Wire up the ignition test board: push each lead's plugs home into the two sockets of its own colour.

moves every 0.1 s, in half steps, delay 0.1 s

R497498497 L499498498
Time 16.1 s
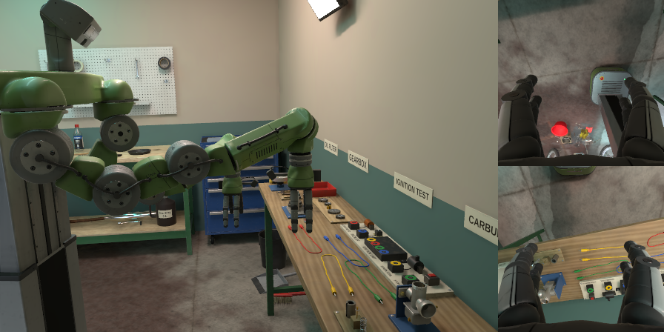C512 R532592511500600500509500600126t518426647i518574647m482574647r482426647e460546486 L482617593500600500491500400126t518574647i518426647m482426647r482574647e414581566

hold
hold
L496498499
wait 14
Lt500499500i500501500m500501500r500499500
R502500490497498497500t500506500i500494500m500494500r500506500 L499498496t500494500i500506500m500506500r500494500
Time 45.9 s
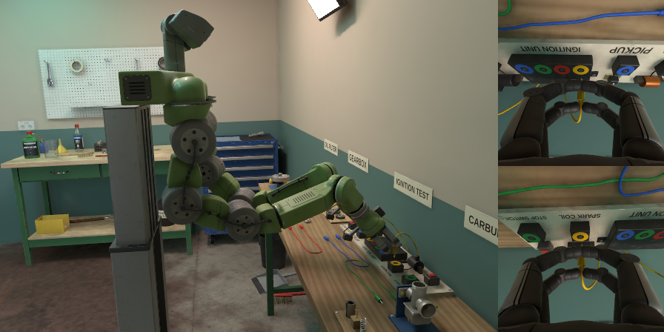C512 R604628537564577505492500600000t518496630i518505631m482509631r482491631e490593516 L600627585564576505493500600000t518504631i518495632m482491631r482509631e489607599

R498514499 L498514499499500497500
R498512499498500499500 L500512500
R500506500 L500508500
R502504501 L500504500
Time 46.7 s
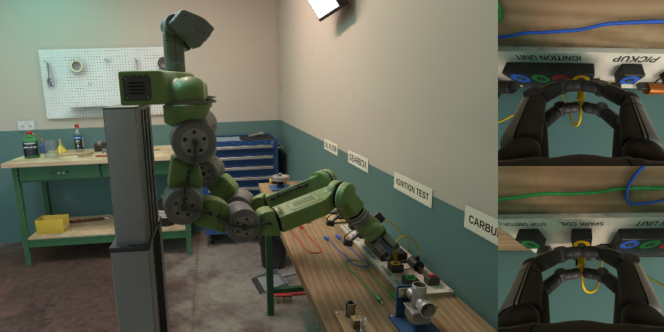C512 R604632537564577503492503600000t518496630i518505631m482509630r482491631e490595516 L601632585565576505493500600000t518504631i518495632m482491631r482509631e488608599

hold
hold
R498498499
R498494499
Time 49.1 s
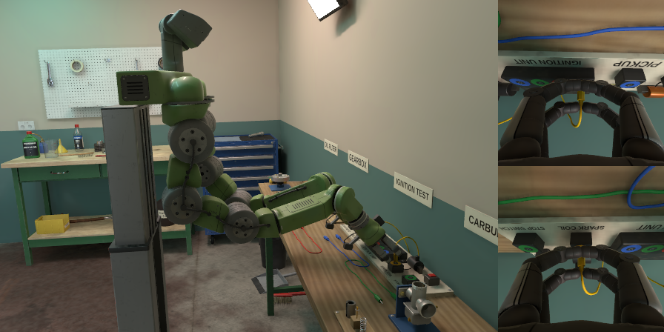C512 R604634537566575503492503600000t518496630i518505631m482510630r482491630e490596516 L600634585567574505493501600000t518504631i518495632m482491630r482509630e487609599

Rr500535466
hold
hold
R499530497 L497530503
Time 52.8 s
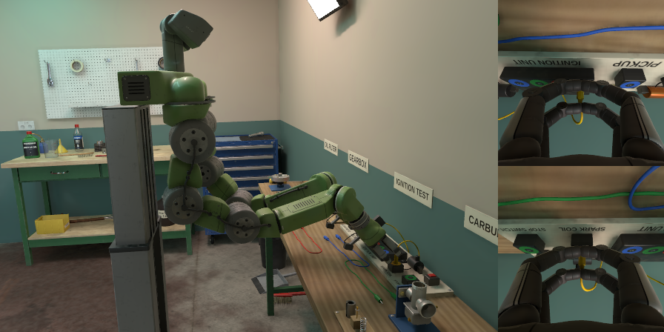C512 R604635537564577503492503600000t518495631i518505632m482506628r482493630e490595516 L600634585565576505493500600000t518505631i518495631m482495628r482507629e487609599

Ri500480486r500516490 Li500527478m500520485r500478483
Rt500513490i500479485m500486491r500517488 Li500527477m500521484r500477482
Rt500512491i500482486m500487492r500515489 Lt500484488i500525480m500519486r500479485
R500500500t500503495i500493493m500496497r500505495 Lt500495494i500512490m500508494r500490493
Rt500491500i500507498m500508501r500493499 Lt500508498i500494497m500493500r500505499
Rt500487500i500514500m500513503r500488501 Lt500514500i500486499m500486502r500512501
Rt500488501m500514503r500487502 Li500486501m500485503r500515503
Ri500509501r500492502 Lm500488503r500510503
Rm500504501 Lm500496501r500503501
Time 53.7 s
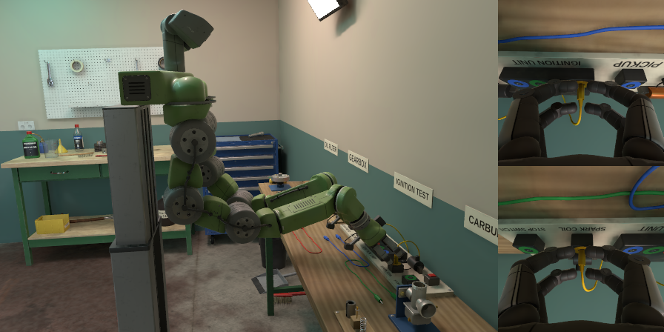C512 R605635537564577503492503600016t518483631i518515631m482516630r482484630e490595516 L601635585565576505493500600015t518517630i518486630m482485630r482516630e488609599

Li500498500
Rm500499500
hold
hold
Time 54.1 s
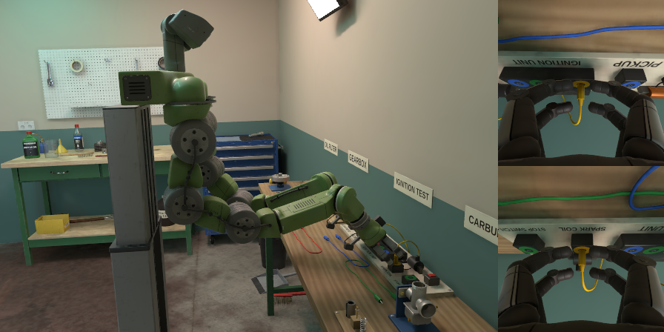C512 R605635537564577503492503600022t518481631i518519631m482519631r482481631e490595516 L601635585565576505493500600022t518519631i518481631m482481631r482519631e487609599

hold
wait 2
R491494500 L492494499
R480484500 L481488498
R463468499502502501500 L466474498
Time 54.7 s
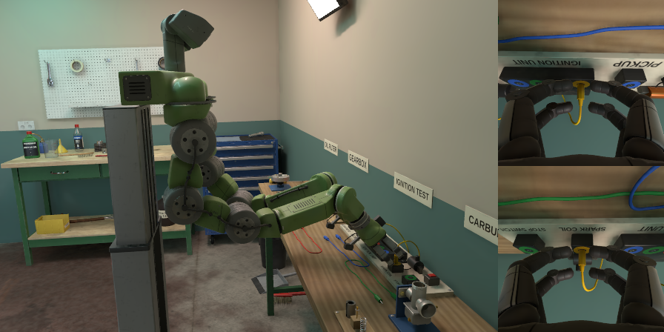C512 R604634537564577503492503600022t518481631i518519631m482519631r482481631e488595516 L600634585565576505493500600022t518519631i518481631m482481631r482519631e486609599

R444446497 L449456497
R434426501506508505500 L442436498505504502500
R435410513518518513500 L442418503512510508500
R440412537525524518500 L446416522517514512500
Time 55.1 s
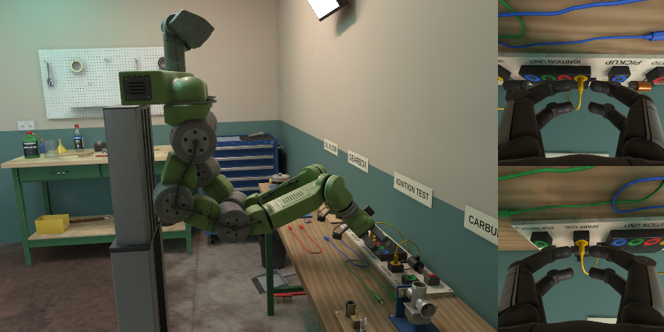C512 R594624536563577503495500600022t518481631i518519631m482519631r482481631e482594515 L591626585565576505494499600022t518519631i518481631m482481631r482519631e482610600

R441434568529526519500 L451432555520516513500
R441462594529526519500e507480523 L455456585522518514500
R441478607530526522500e516494529 L457476601522518514500
R443486613531524523500e518492532 L459490607522516514500
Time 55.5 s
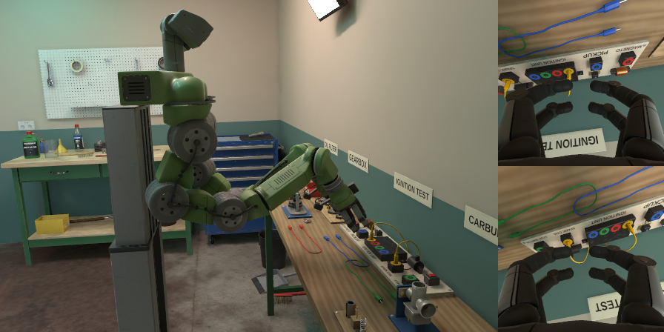C512 R581610549554584508514481597022t518481631i518519631m482519631r482481631e481587517 L580611595559580509506485599022t518519631i518481631m482481631r482519631e482607602

R443492613531524525500 L461496607524516515500
R445494609531524525500e515484531 L464498606524516515500
R445494609532524527500e518488534 L464502606523516517500
R447494610533522530500e517482531 L464500605523516517500e500500515
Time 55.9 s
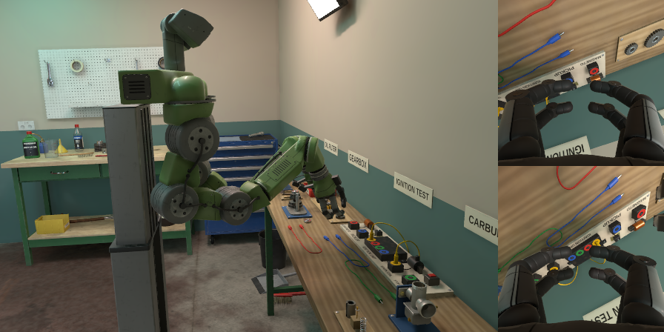C512 R569608573542589518536465586022t518481631i518519631m482519631r482481631e484585524 L572610618552584515521470593022t518519631i518481631m482481631r482519631e479606608

R447492610533522530500 L466500605523516517500e509502528
R448492608532522532500 L466500605522516519500e511502529
R448492608533524534500 L464498605522516519500
R448490608533524534500 L464496605524516520500
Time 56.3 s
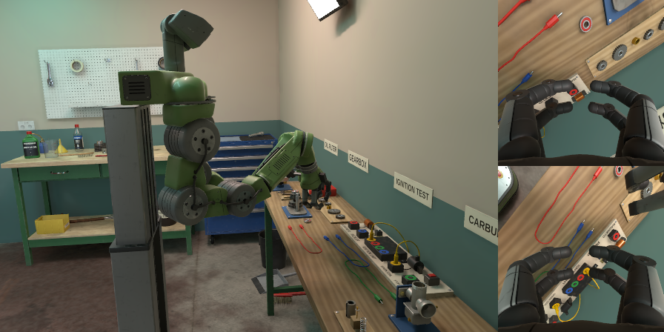C512 R556607600525590535561457567022t518481631i518519631m482519631r482481631e487580533 L564611644543587524539459582022t518519631i518481631m482481631r482519631e480606615

R447492605532524536500 L463498602524516520500
R450494603531522538500 L465498603523516521500
R453504602531522538500 L465498603523516521500
R457522592531524538500 L465496603523516521500
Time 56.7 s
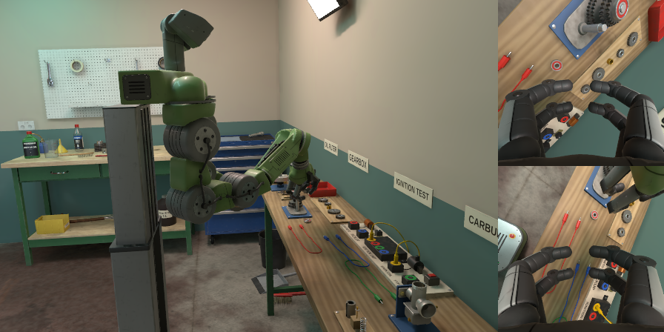C512 R545606623509585551582465545022t518481631i518519631m482519631r482481631e489577539 L556611668533588534556453569022t518519631i518481631m482481631r482519631e482605622

R462544580529524539500 L465498603523516523500
R472566562529524539500 L466496601523516523500
R483586538529526539500 L468496597522516521500
R495592517524524535500 L472498588520514520500
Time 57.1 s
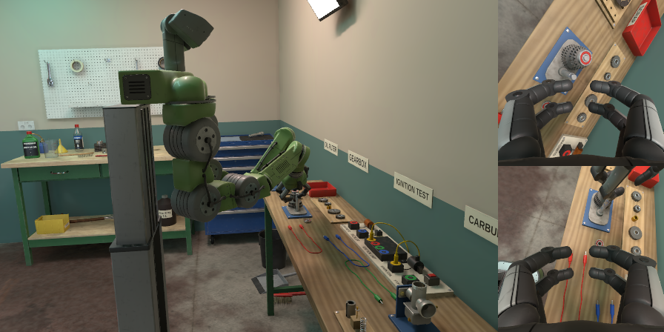C512 R538616640496574567596484523022t518481631i518519631m482519631r482481631e489583541 L549611691523587544571454553022t518519631i518481631m482481631r482519631e484604630

R501584503518518528500 L476496573516512514500
R502568496515512520500 L481496557511508509500
R500550496509508510500 L485498539
R499530497 L490498522
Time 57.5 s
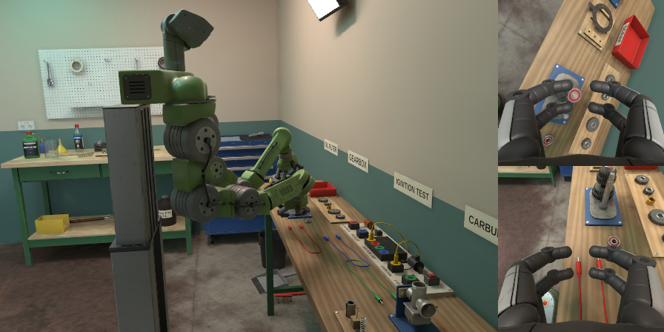C512 R538633642492565576599500511022t518481631i518519631m482519631r482481631e489589538 L544611706518585550579457544022t518519631i518481631m482481631r482519631e485603635

R499512497
L498498499
R497500497
hold
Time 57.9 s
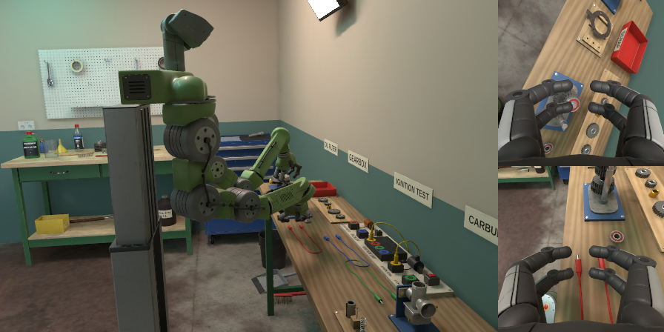C512 R538636642492564576600500510022t518481631i518519631m482519631r482481631e489590538 L543611708518585550579457543022t518519631i518481631m482481631r482519631e485603636

hold
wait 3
L497496497
hold
hold
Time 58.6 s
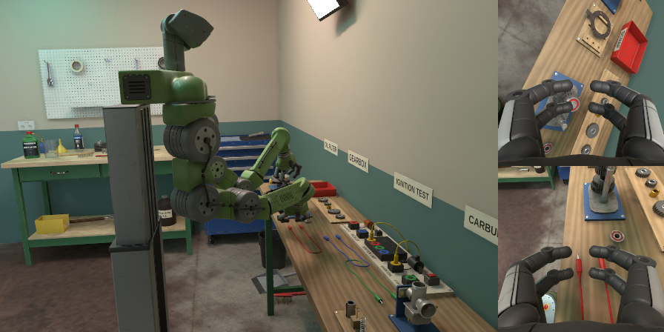C512 R538636642492565576600500510022t518481631i518519631m482519631r482481631e489590538 L543611708518585550579457544022t518519631i518481631m482481631r482519631e485603636

L499498497
hold
Rt500503500i500498500m500497500r500503500
R497500497t500503499i500496498m500496498r500504498
R497504497t500511494i500484491m500484491r500516491
R495512496500496500500t500503500i500497500m500497500r500503500
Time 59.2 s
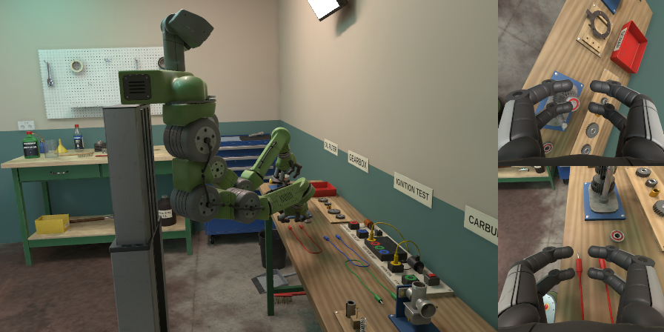C512 R538636641492565576600500510012t518485629i518514628m482513628r482486628e489590538 L543611708518585550579457543022t518519631i518481631m482481631r482519631e485603636

R494518495500494500500t500506497i500490496m500489495r500511495
R494524495503492499500t500496503i500506504m500506504r500495504
R495524496503492499500t500497502i500505503m500505503r500495503
R497522497500494500500
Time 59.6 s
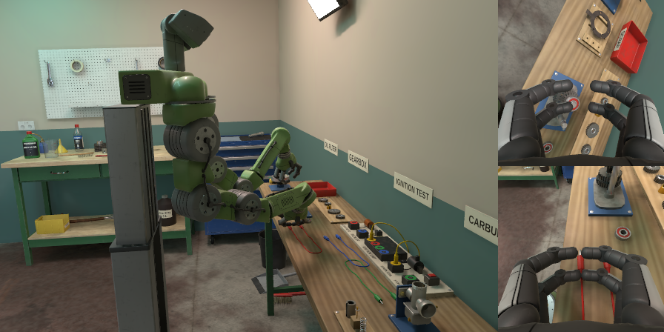C512 R537641641488564576599500515010t518486630i518512629m482511629r482489629e490591539 L543611708518585550579457543022t518519631i518481631m482481631r482519631e485603636

R497518497t500499501
R497512497500498500500
R497508497
hold
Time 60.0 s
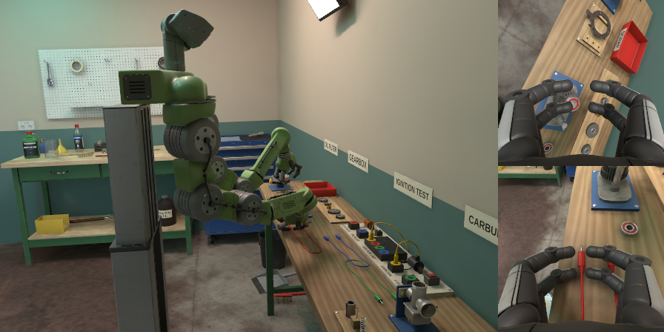C512 R537644641487564576599500517013t518485631i518515630m482514631r482486630e491592539 L543611708518585550579457544022t518519631i518481631m482481631r482519631e485603636

R499500497
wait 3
R498500499
R498502499
hold
hold
L499498497
hold
hold
Rt500504500i500498500m500498500r500502500
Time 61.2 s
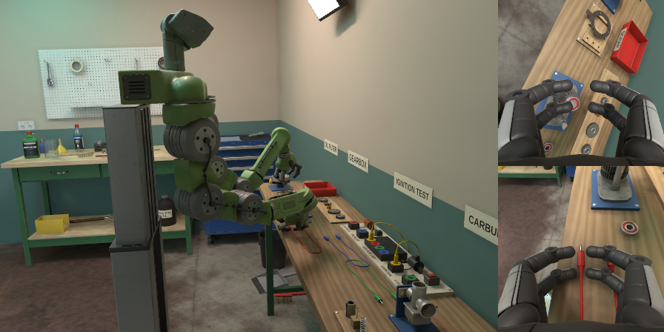C512 R537645641487564576599500517013t518485631i518515630m482514630r482486630e491592539 L543611708518585550579457543022t518519631i518481631m482481631r482519631e485603636

Rt500506500i500495500m500495500r500505500
hold
Rt500504500i500495500m500495500r500505500
Rt500503500i500495500m500496500r500505500
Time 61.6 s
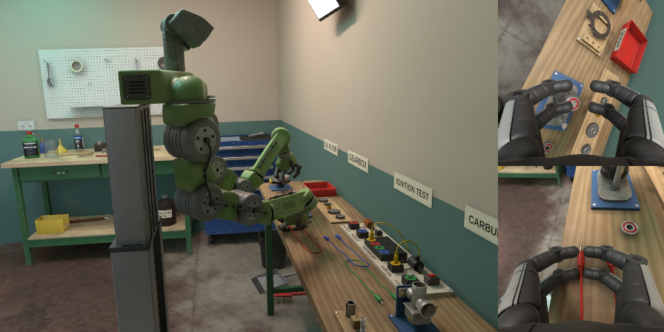C512 R537645641487564576599500517004t518491631i518510630m482510630r482489630e491592539 L543611708518585550579457544022t518519631i518481631m482481631r482519631e485603636

Rt500503500i500495500m500495500
Rt500504500i500495500m500501500r500499500
Rt500504500i500495500r500499500
Rt500505500i500494500
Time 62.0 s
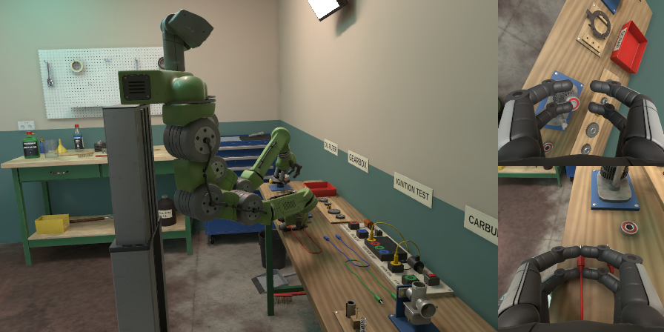C512 R537645641487564576599500517000t518494632i518507632m482509630r482490630e491592540 L543611708518585550579457543022t518519631i518481631m482481631r482519631e485603636

Rt500506499i500493499
Rt500504496i500494495m500496498r500504498
Rt500512489i500481485m500484490r500516490
Rt500520481i500470471m500473478r500527478
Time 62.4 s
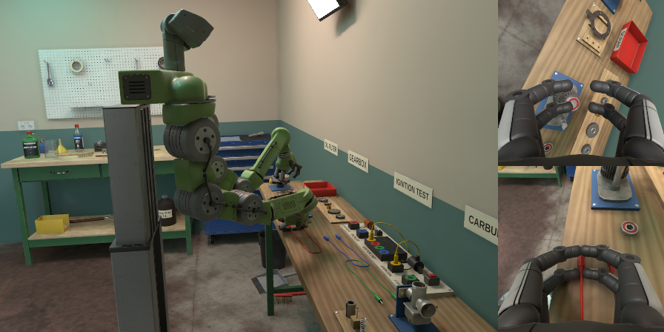C512 R537645641487564576599500517000t518495631i518506632m482509630r482491630e491592540 L543611708518585550579457544022t518519631i518481631m482481631r482519631e485603636

Rt500526475i500464461m500465466r500535466
R497500497
hold
Ri500464463
Rr500535465
R497488497
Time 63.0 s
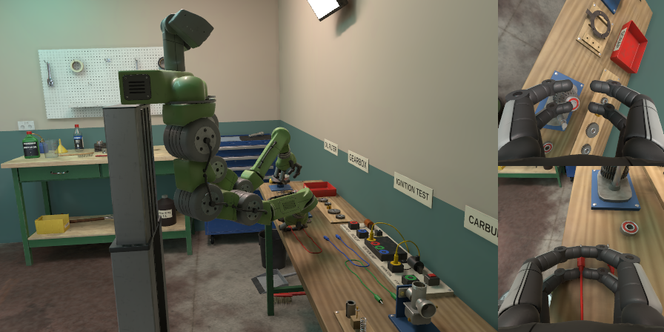C512 R537645641487564576599500517000t518497630i518505631m482509630r482491631e491592539 L543611708518585550579457543022t518519631i518481631m482481631r482519631e485603636

R497470497
R500442496500500496500m500465465
R501422487499498493500 L498496495
R504416462496496489500 L497496481
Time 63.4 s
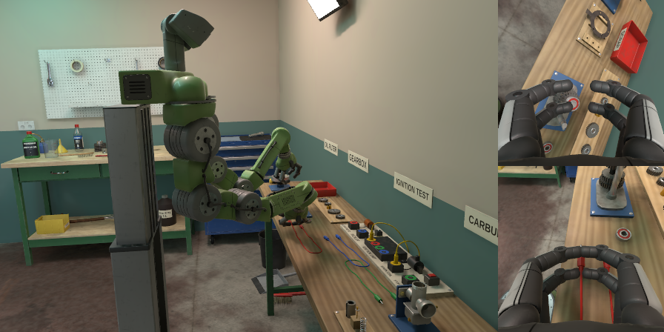C512 R537634640488565575598498517000t518497630i518505631m482509630r482491631e490589538 L543611708518585550579457544022t518519631i518481631m482481631r482519631e485603636

R512422433492494488500 L499494462502502501500
R517444409491494485500 L503492434505504504500
R520466395491494485500 L508488407509508510500
R523488390491494485500 L510488389512512516500e498516445
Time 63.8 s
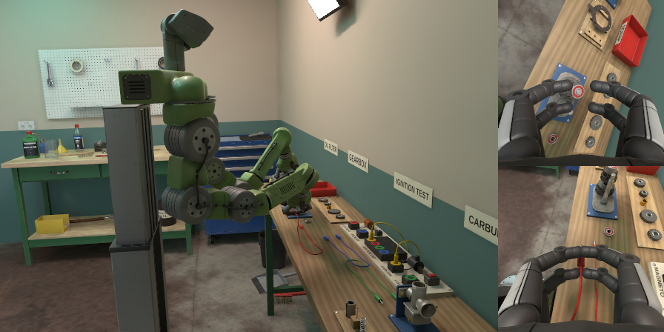C512 R541622622493570571597489521000t518497630i518505631m482509630r482491631e486587529 L544609695517583552582459539022t518519631i518481631m482481631r482519631e484605628

R524498388491494485500 L510486380515516520500e499516443
R524506388489494484500 L509488377517518521500e499514443
R523508390491494485500 L511488376516518523500
R521510389490492487500 L511490376517518525500
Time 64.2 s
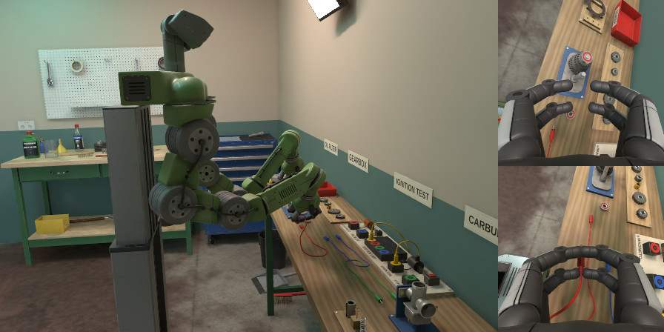C512 R546623598498575566594479526000t518497630i518505631m482509630r482491631e480588520 L547607669512579561592467524022t518519631i518481631m482481631r482519631e483608616

R521510389490492487500 L511496376517518525500
R524510392490494487500 L511520382517518525500
R521510398490496487500 L510548393517518525500
R517508413491496490500e494502489 L508580423517518525500e468508473
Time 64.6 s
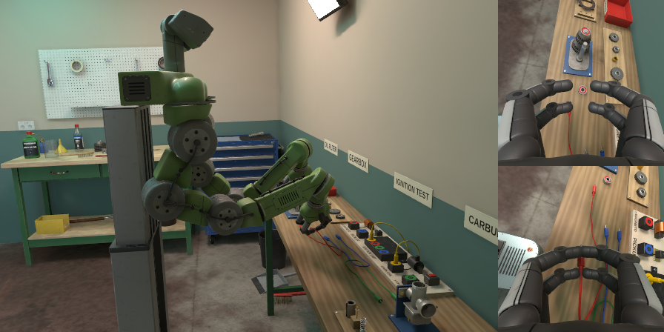C512 R551625575503579562591472531000t518497630i518505631m482509630r482491631e477589514 L549611645507571570598483507022t518519631i518481631m482481631r482519631e481609605

R513506431494496493500 L508600453517518525500e467516485
R510504452 L503600479513516521500e474518495
R505504469498500499500 L501582494508512517500
R502498486 L500558500505508509500
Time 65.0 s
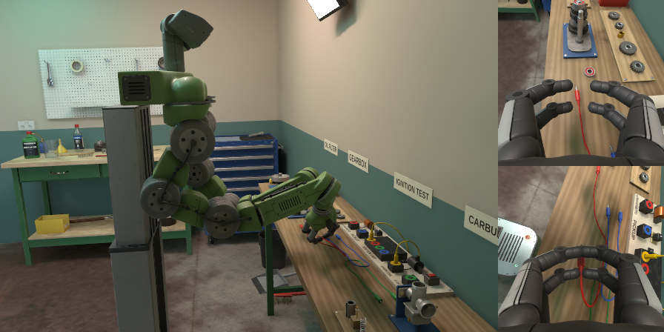C512 R554626565505580560589470533000t518497630i518505631m482509630r482491631e476590512 L550628638504565576600497497022t518519631i518481631m482481631r482519631e476612603

L500538500
R498500499 L498518499
R498500499
hold
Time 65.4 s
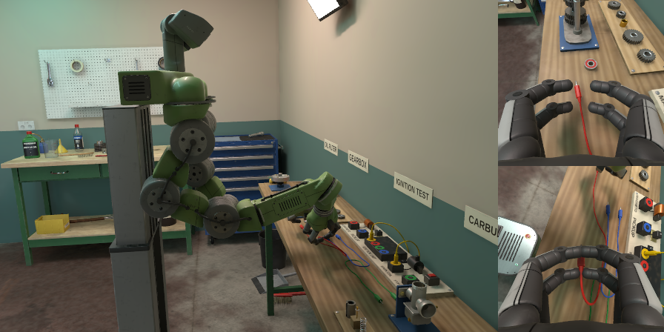C512 R554626563505580560589470533000t518497630i518505631m482509630r482491631e477590512 L550636638505564577600500494022t518519631i518481631m482481631r482519631e474613604

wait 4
L497498501
hold
L497500501
hold
hold
L498502504t500497500i500503500m500503500r500497500
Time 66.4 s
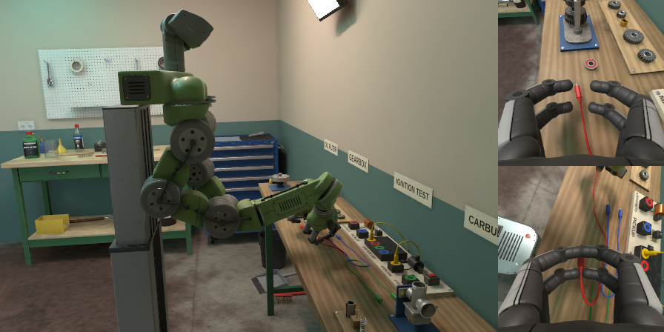C512 R554626563505580560589470533000t518497630i518505631m482509630r482491631e477590512 L550636639505564577600500494022t518519631i518481631m482481631r482519631e473613604

L499504508t500497499i500504498m500504498r500496498
L497510512t500488494i500517491m500517491r500483491
L498518514t500497500i500503500m500503500r500498500
L499524513500502500500t500493497i500512495m500512495r500488495
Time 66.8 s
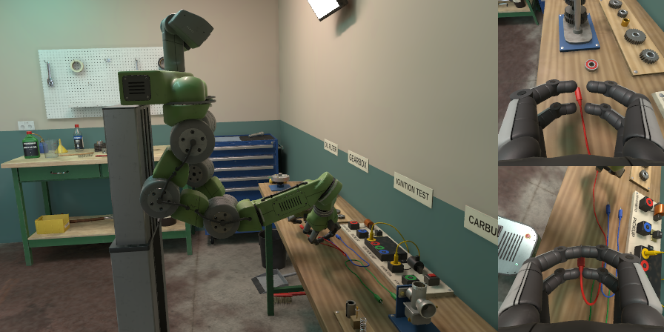C512 R554626563505580560589470533000t518497630i518505631m482509630r482491631e477590512 L550637640505564577600500494005t518512628i518490626m482490626r482510626e473614604

L498526510t500504504i500494505m500494505r500506505
L498524505t500503502r500505503
L497520503
L497514501
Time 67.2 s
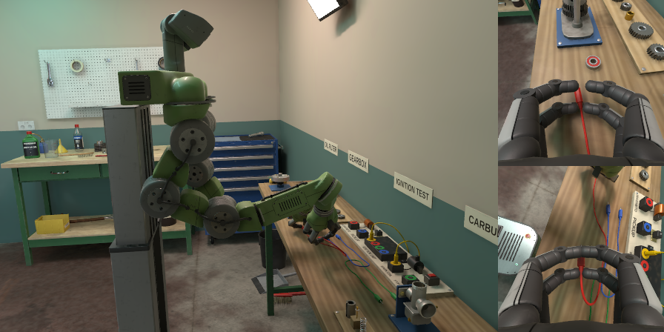C512 R554626563505580560589470533000t518497630i518505631m482509630r482491631e477590512 L550643642505564577600500493011t518514630i518487630m482487630r482513630e471615605

L496508498
L498502499
hold
hold
hold
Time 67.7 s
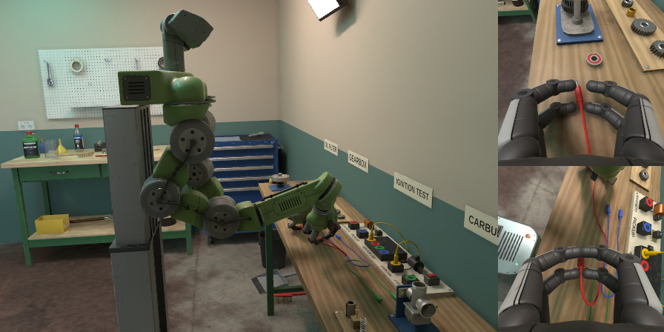C512 R554626563505580560589470533000t518497630i518505631m482509630r482491631e477590512 L550644642505564576600500493012t518514630i518486631m482486631r482514630e471615605

hold
L498498499
L498496499
L498496499
hold
L498500499
L498502499
L498502499
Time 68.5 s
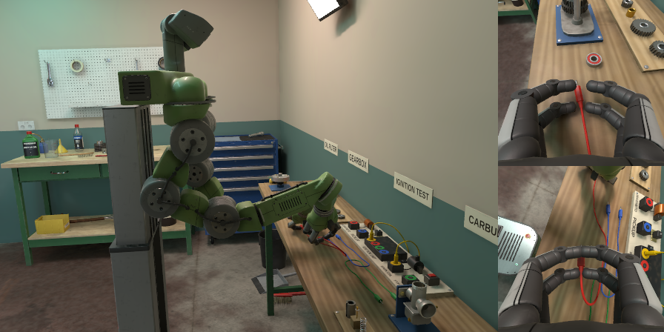C512 R554626563505580560589470533000t518497630i518505631m482509630r482491631e477590512 L550644642505564576600500493012t518514630i518486631m482486631r482514630e471615605

hold
hold
L498502499
L498504499
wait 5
Lt500494500i500505500m500505500r500495500
hold
Lt500495500i500505500
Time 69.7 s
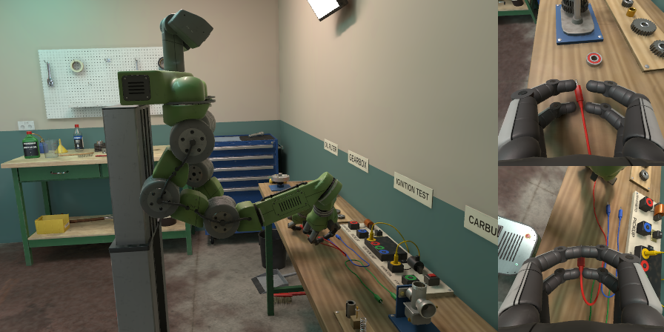C512 R554626563505580560589470533000t518497630i518505631m482509630r482491631e477590512 L550645642505564576600500493007t518511631i518488631m482487630r482512630e471615605

Lt500496500i500505499m500505500r500495500
Lt500497500i500505499
Lt500497500i500505500m500500501r500498500
Lt500496500i500505500m500499500r500501500
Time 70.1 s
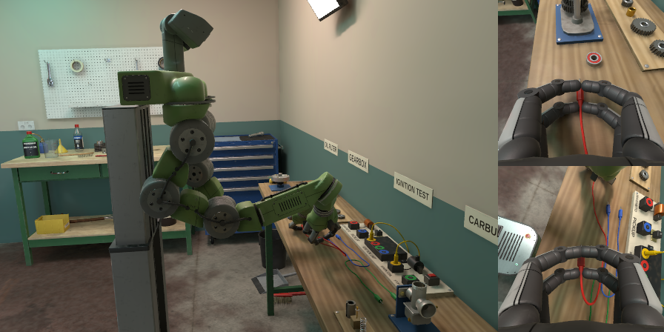C512 R554626563505580560589470533000t518497630i518505631m482509630r482491631e477590512 L550645642505564576600500493000t518507631i518493631m482490631r482509631e471615605

Lt500496500i500505500
Lt500495499i500506499
Lt500498498i500503498m500500501r500500501
Lt500492494i500513491m500510495r500490495
Lt500483486i500525478m500523484r500477484
Lt500476477i500534464m500532470r500468470
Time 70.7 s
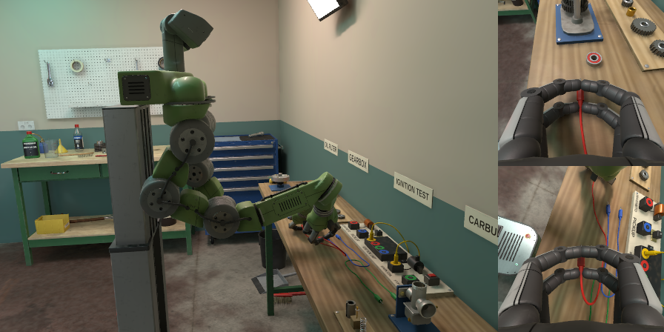C512 R554626563505580560589470533000t518497630i518505631m482509630r482491631e477590512 L550645642505564576600500493000t518505631i518494632m482490630r482509630e471615605

Lt500475475i500536461m500535466r500466466
Li500535462
Lt500476477i500535463
hold
R498494499 L499494502
R498484499 L499480502
R498470499499498497500e506498501 L497456501497496497500
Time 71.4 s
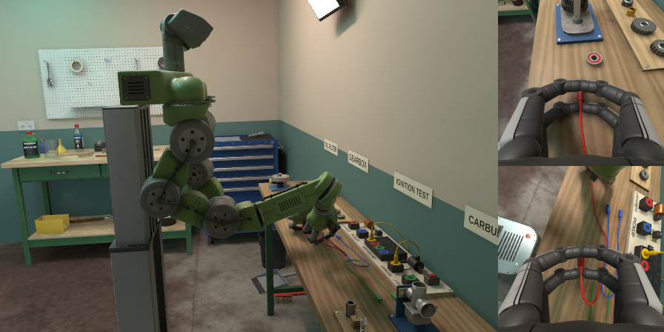C512 R554625563505580560589470534000t518497630i518505631m482509630r482491631e477589512 L550644642505564576600500493000t518504630i518495630m482491630r482509630e471614605

R497456501497496497500e512500503 L496436500491488490500
R497444501494492493500e517496505 L497424501487480481500e514490502
R500436500489484486500e528494510 L501422503484472473500
R506436501484476482500e536486514 L516424503481468470500e523488502
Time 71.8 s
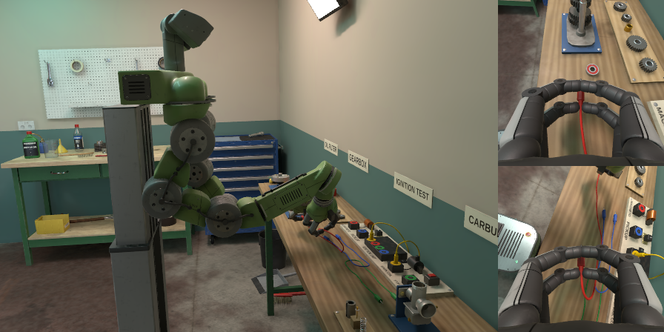C512 R554616563505582557586467538000t518497630i518505631m482509630r482491631e480589513 L550630642505569572599489504000t518504630i518495630m482491630r482509630e476612605

R518436504482472481500 L539424506478466471500
R528444506481472483500 L554424507475466472500
R539450506480472482500 L558424506475466472500
R550462507480472480500 L554428502475466472500
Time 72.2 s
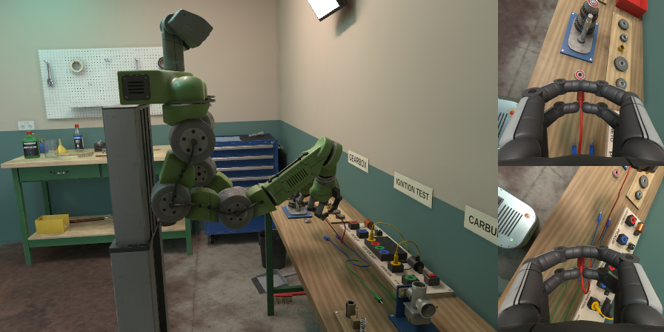C512 R558604564506587548574463557000t518497630i518505631m482509630r482491631e487583516 L557616643505578562592473527000t518504630i518495630m482491630r482509630e487605606

R555472509480472480500 L550430500474466471500
R559484509480472482500 L553440499473466473500
R564492509479472484500 L559454500472464474500
R568498509479472484500 L570470500472464474500
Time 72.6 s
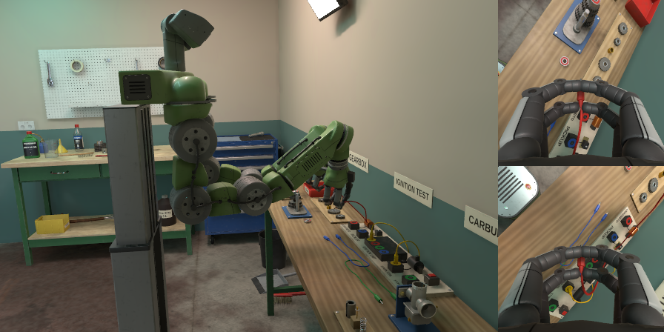C512 R570599565509593536554465576000t518497630i518505631m482509630r482491631e500577522 L570603643507588548575463555000t518504630i518495630m482491630r482509630e499588610

R570502509478472486500 L577486499471464476500
R572506510478472486500 L582496497472464479500
R569508511478470486500 L584502498471462481500
R567516512479470488500 L583506495471462483500
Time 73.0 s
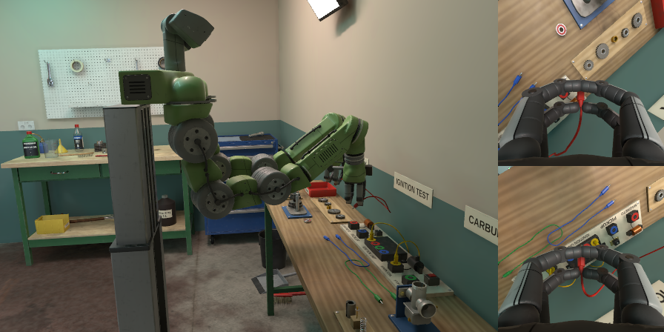C512 R588599567512597521530476592000t518497630i518505631m482509630r482491631e516571530 L589599643511595529547469583000t518504630i518495630m482491630r482509630e515573616

R563526515478470490500 L578514491472462485500
R555540518478470490500 L561526486473460488500
R544552520480468491500 L535542476473458488500
R528564521482472492500 L506562468474460489500
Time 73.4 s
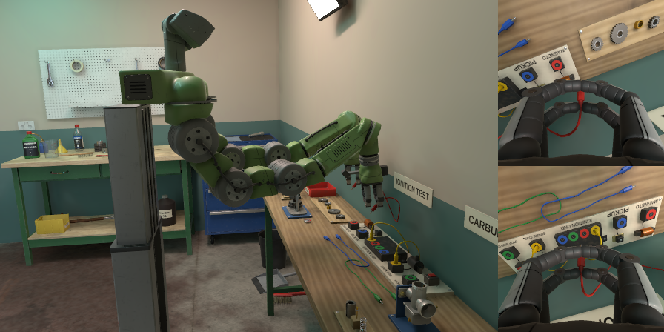C512 R601606571514599508507491599000t518497630i518505631m482509630r482491631e525568537 L604603640513598512517485597000t518504630i518495630m482491630r482509630e522566620

R514574524486478492500 L480580462478464490500
R503572523492486494500 L470580460484472493500
R497558516497494497500 L476572465491486496500
R493540510500498489500 L486552478497498492500
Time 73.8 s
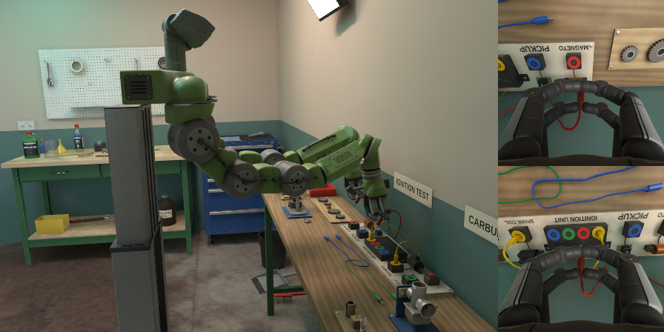C512 R605619575516599502493500600000t518497630i518505631m482509630r482491631e526571541 L602618633517598502494499600000t518504630i518495630m482491630r482509630e517576619

R490526502503500477500 L488532488500500480500
R486516498503500469500 L487516494503500469500
R484512497503500464500 L484512497505500465500
R484510497504500462500 L484510497503500464500
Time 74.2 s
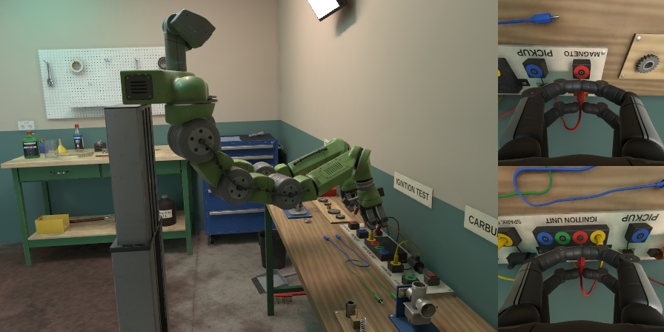C512 R604626577533594503492500600000t518497630i518505631m482509630r482491631e515586539 L599626630533594503492500600000t518504630i518495630m482491630r482509630e503591616

R486512496503500464500 L486512498503500464500
R490512498503500469500 L490512498503500469500
R492512499501500472500 L492510499503500473500
R493508497502500477500 L495506498502502477500
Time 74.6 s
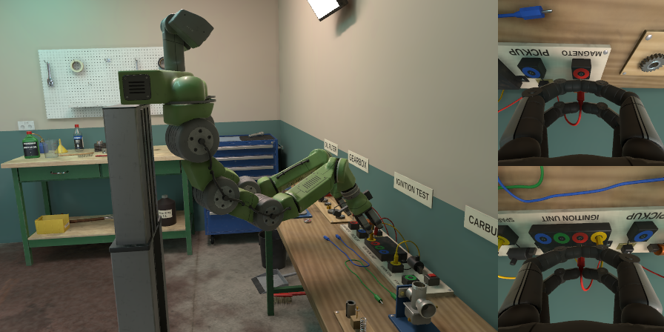C512 R602628577553585505491500600000t518497630i518505631m482509630r482491631e505596536 L597628630553585504492500600000t518504630i518495630m482491630r482509630e492600615

R493504497502500481500 L495506498501502483500
R495502498 L495502498500500489500
R496500498502500496500 Le482476496
R499500497501500498500 L498498499501500498500
